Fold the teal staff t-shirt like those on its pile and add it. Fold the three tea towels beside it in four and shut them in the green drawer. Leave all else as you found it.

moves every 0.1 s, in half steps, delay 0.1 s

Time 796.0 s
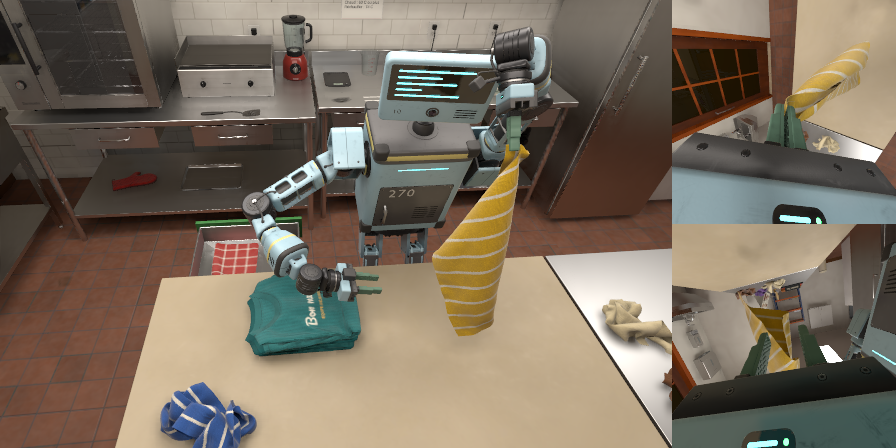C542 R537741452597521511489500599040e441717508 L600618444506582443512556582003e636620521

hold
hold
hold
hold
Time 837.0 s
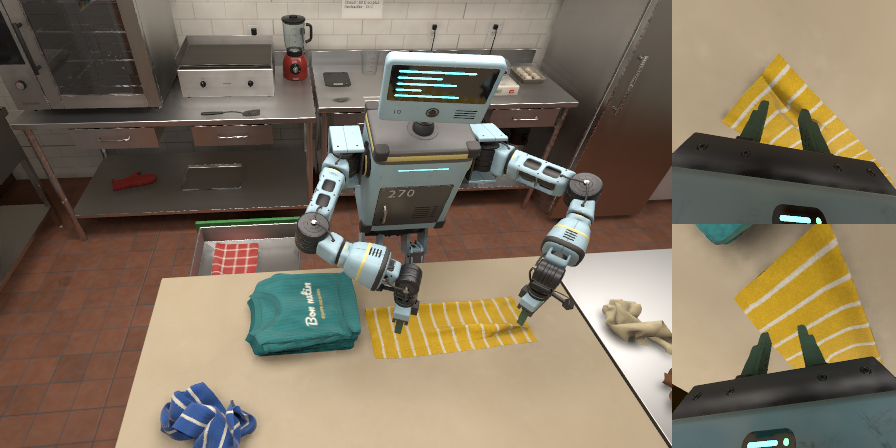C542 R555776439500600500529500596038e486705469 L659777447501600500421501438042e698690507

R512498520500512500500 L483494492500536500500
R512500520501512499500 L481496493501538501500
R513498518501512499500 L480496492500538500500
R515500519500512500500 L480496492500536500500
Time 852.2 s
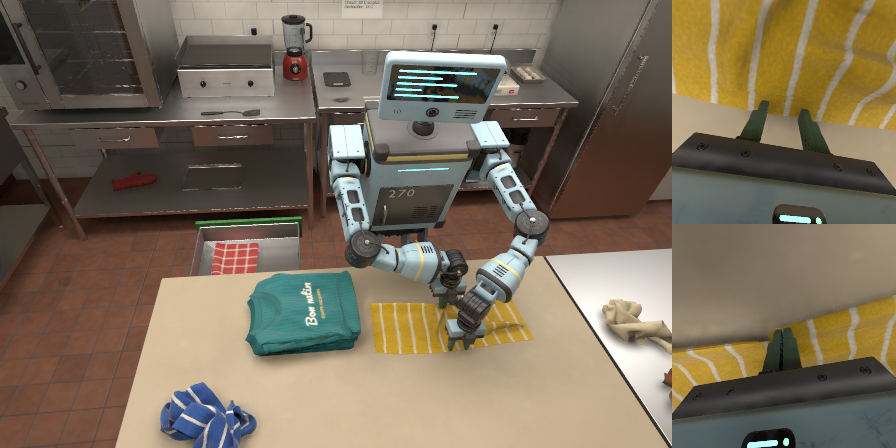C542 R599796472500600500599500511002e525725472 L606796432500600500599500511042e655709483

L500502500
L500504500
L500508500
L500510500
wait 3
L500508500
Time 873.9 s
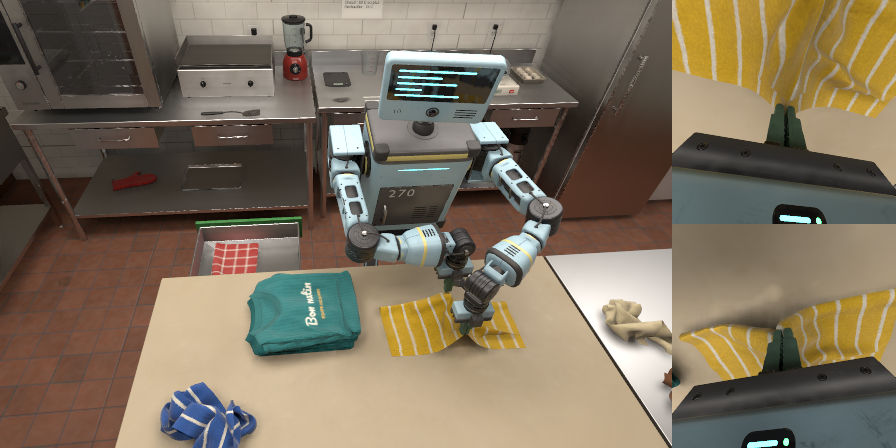C542 R599772473500600500599500511002e523713468 L606772432500600500599500511003e660696483

R497450506 L499450504
R497450506 L499450504
R499448504e500468494 L497448506
R499448504e503466494 L497448506
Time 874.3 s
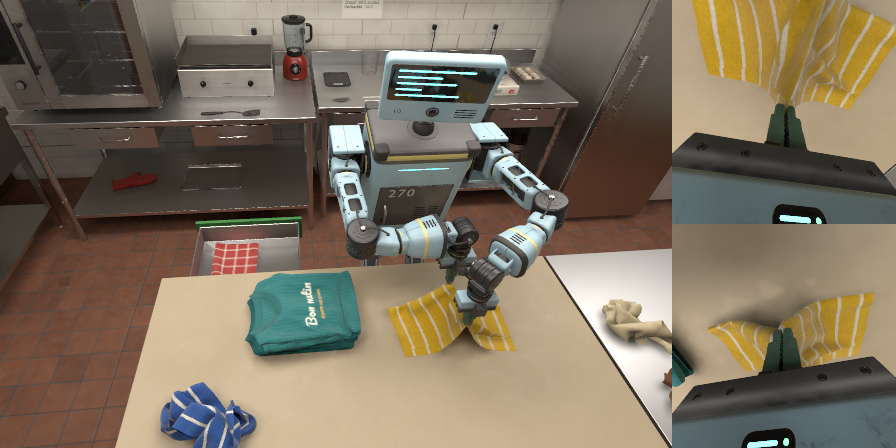C542 R599760474500600500599500510002e523708467 L606760433500600500599500511003e662690483

R499450504 L499448504
R499450504 L499448504
R499448504 L499448504
R497450506 L499448504e499468504
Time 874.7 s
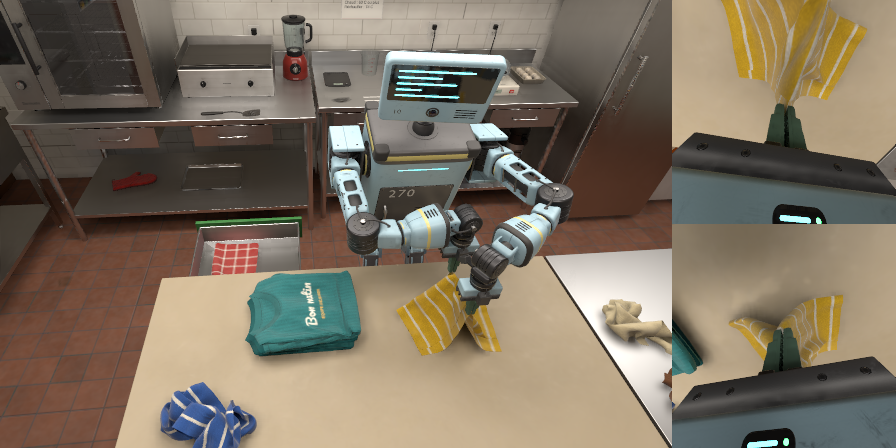C542 R599749475500600500599500510002e523701466 L605748434500600500599500511003e663684484

R497450506 L499448504e499466504
R499448504 L497448506500502500500
R497450503e500454500 L497450506
R497448503e499438501 L497446503
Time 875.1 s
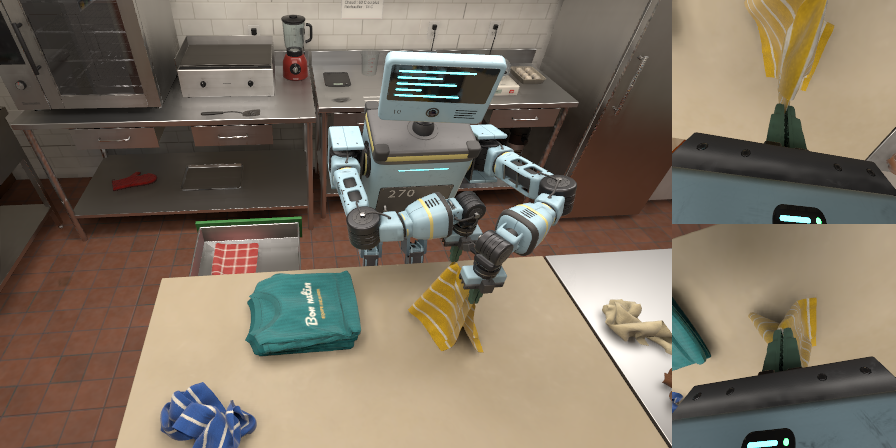C542 R598737476500600500599500510002e524696466 L605737435500600500599500510003e663677485

R497448506e500450503 L497448506
R497450506e503464503 L497452506
R499450504e500458506 L499450504
R497460503e500458506 L499460504
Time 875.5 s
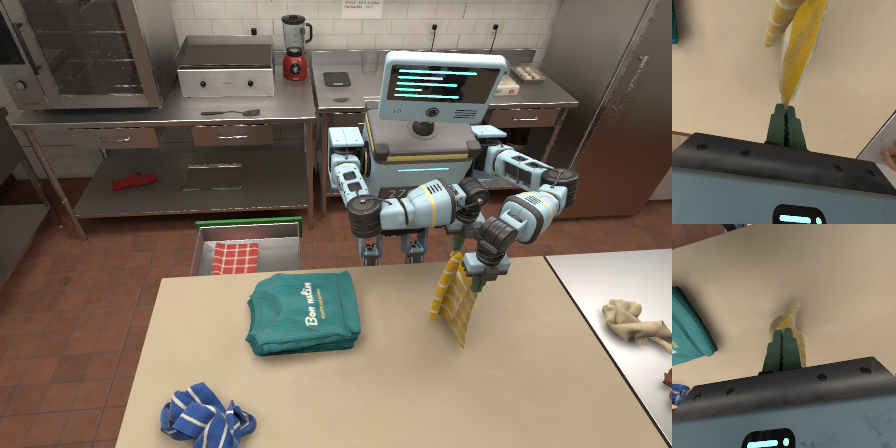C542 R598725477500600500599500510002e524684466 L604725436500600500599500510003e663671486

R497472503e499466504 L499472501
R499488501501500501500e500482503 L499486501
L500492500
hold
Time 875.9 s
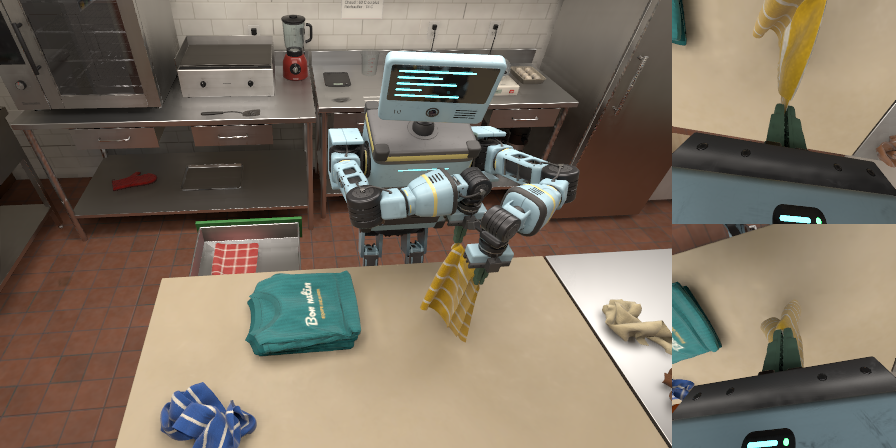C542 R597719477500600501599500510002e523677467 L604719436500600500599500510003e662668487

hold
hold
R500498500
hold
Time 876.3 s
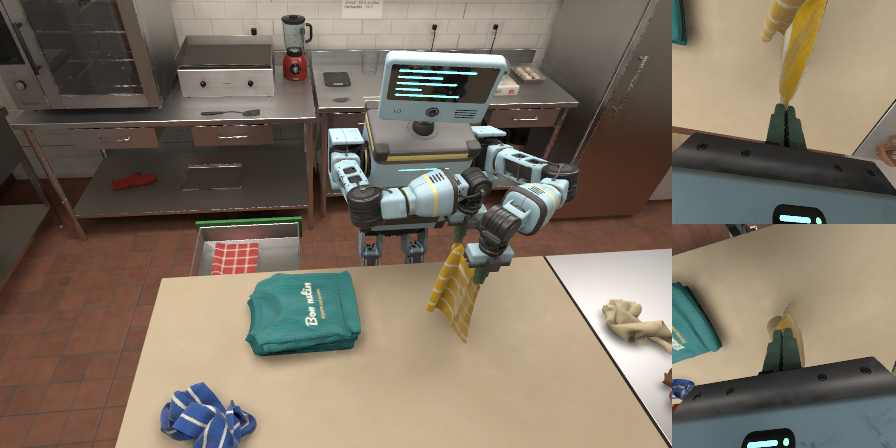C542 R597719477500600501599500511002e523677467 L604719436500600500599500510003e662668487

R500498500
hold
hold
hold
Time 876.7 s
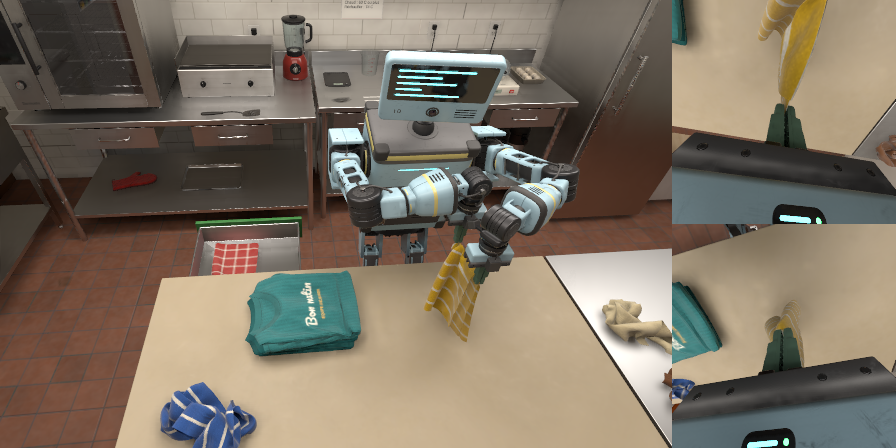C542 R597719477500600501599500511002e523677467 L604719436500600500599500510003e662668487

hold
hold
hold
hold
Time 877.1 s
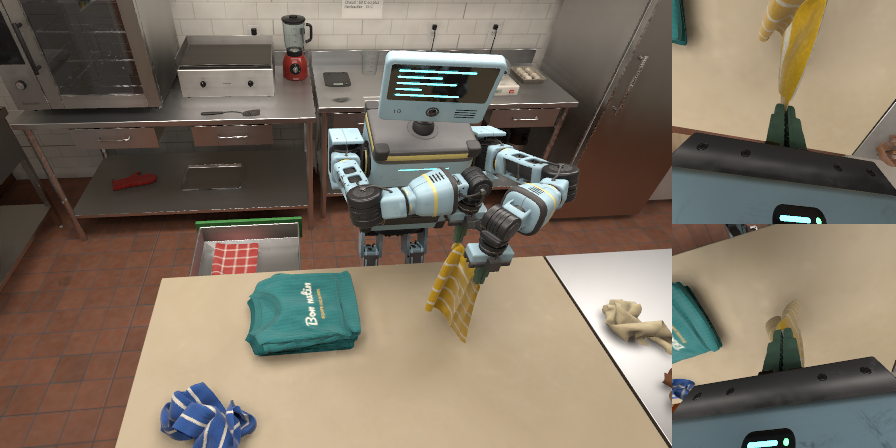C542 R597719477500600501599500511002e523677467 L604719436500600500599500510003e662668487

hold
hold
hold
hold
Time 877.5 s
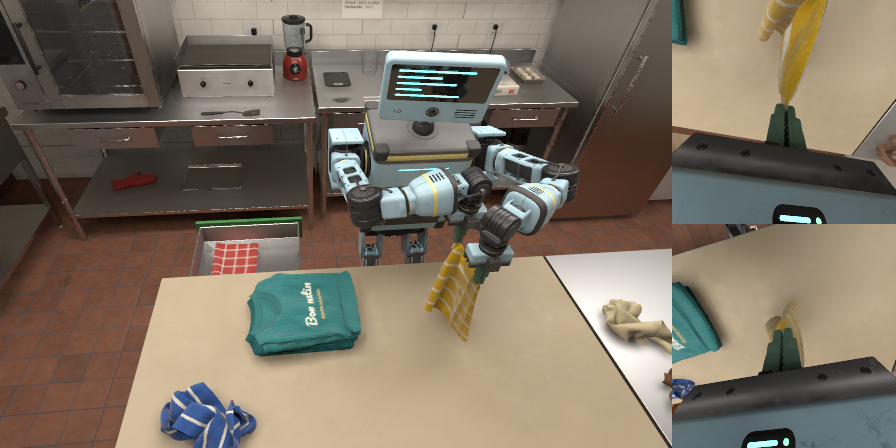C542 R597719477500600501599500511002e523677467 L604719436500600500599500510003e662668487

hold
hold
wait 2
R496500502500496500500 L500500503500494500500
R492500503499490499500 L502500504500488500500
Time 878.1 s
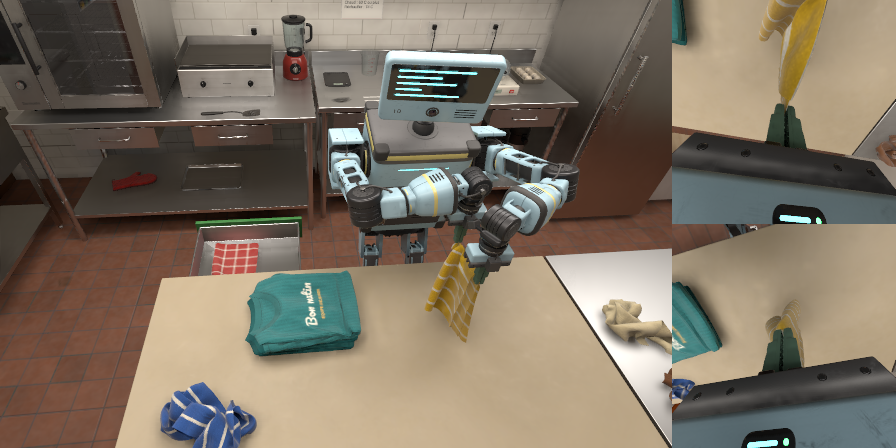C542 R597719477500600501599500511002e523677467 L604719436500600500599500511003e662668487

R485500505499482499500 L502500507500482500500
R479500505500478500500 L502500510500478500500
R476500505500478500500 L503500511500478500500
R476500505500476500500 L505500513500476500500
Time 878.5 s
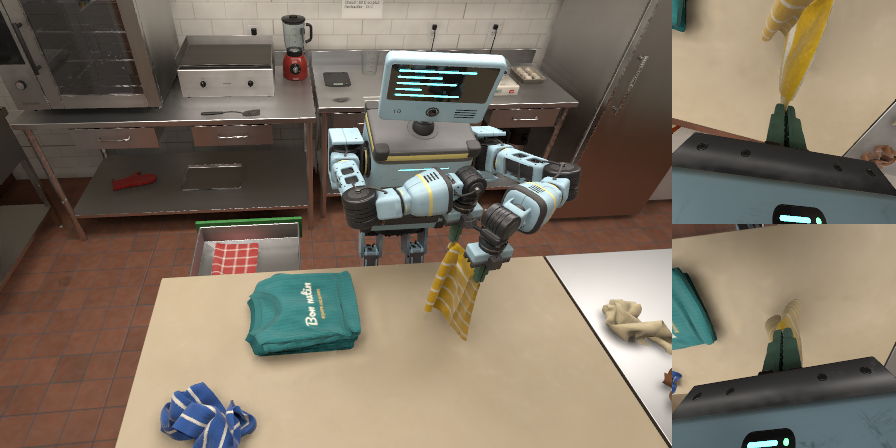C542 R594719478500600500597500525002e520678467 L604719438500600500597500525003e663668488

R476500502500476500500 L503502514500476500500
R475500501499476501500 L503500514500476500500
R475500501499476501500e475488501 L505500515500476500500
R476500499501476501500e470476502 L505500515500476500500
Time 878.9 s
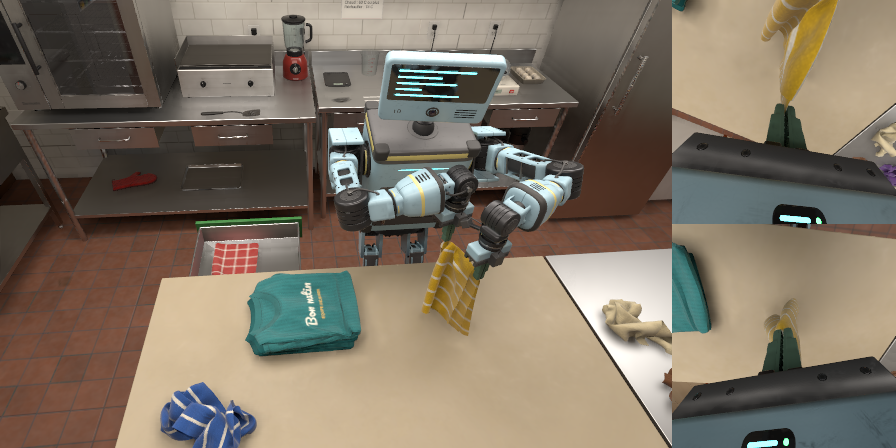C542 R588719479500600499591500542002e515679466 L605719441500600500591500542003e665667489

R476498499501476501500 L505500515500476500500
R472500498500476500500 L505500518500476500500
R474500498500476500500 L505498518500476500500
R476500496499476501500 L502500518501476501500
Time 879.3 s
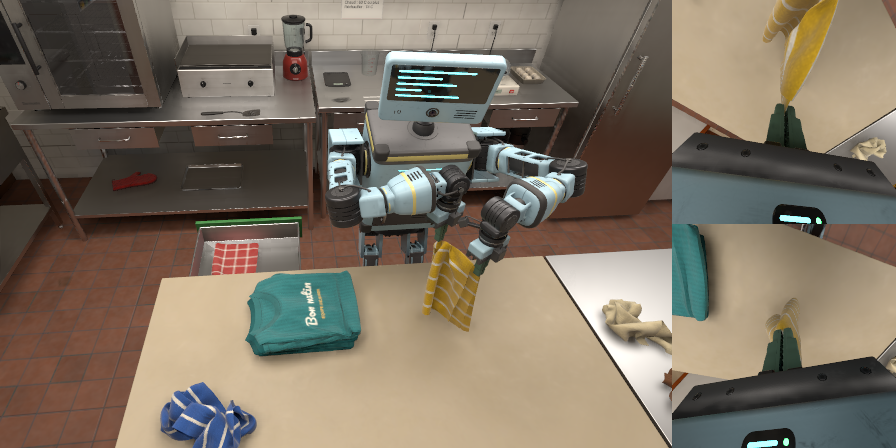C542 R582719479501600500581500558002e509677466 L606719445500600500581500558003e668666490

R476500496499476501500 L502500518501476501500
R477500495500476500500 L503498520500476500500
R479500496500476500500 L502500521500476500500e507486510
R477500495500476500500 L501500520500476500500
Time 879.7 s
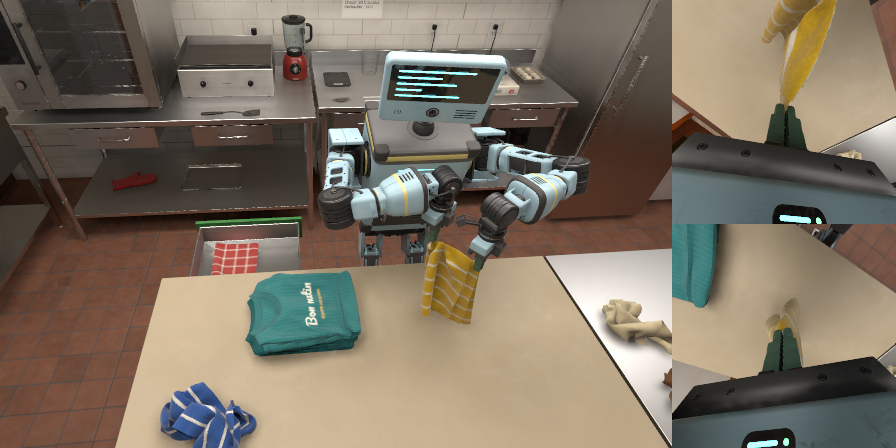C542 R577719478500600500569500572002e504678466 L607719449500600500569500572003e671665492

R479500493500476500500 L501500520500476500500
R480500492500476503500 L501500523500476500500
R480498492500476503500e479488505 L499500521500476500500
R481500493500476500500e473478508 L498500523500478500500
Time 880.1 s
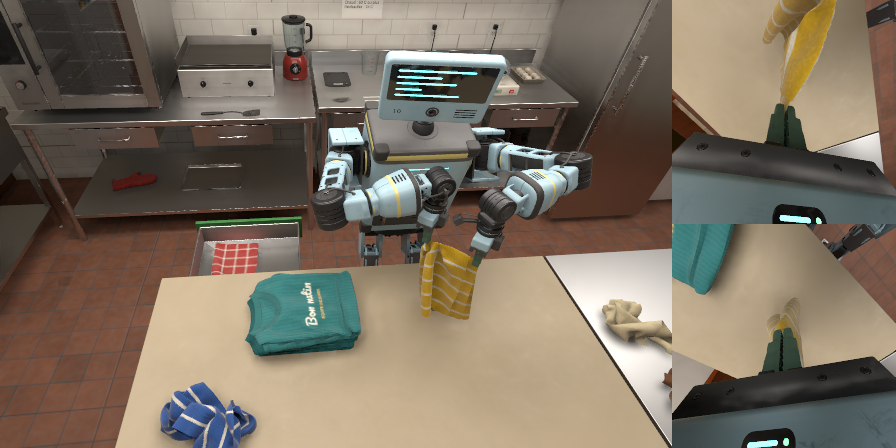C542 R572719477500600500555500584002e499680467 L607719454500600500554500584003e673662494

R481500493500476500500e475484506 L498500523500478500500
R481500493500476500500e480500503 L498500523500476500500
R483500492500476500500 L496500524500476500500
R484500490499476501500 L496500524501476501500
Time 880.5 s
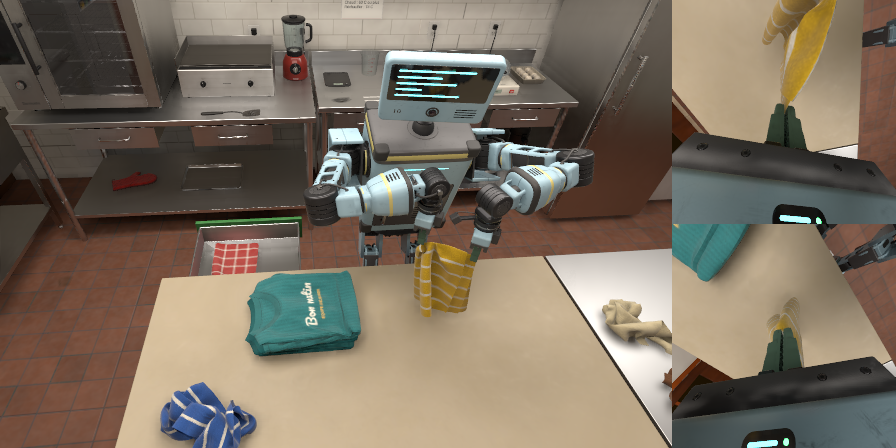C542 R568719475500600500538500592002e494677468 L606719459500600500538500592003e674661496

R484500490499476501500 L494500524501476501500
R484500490500476500500 L494500524500476500500
R484500490500476500500 L494500524500476500500
R487500490500476500500 L492500526500476500500
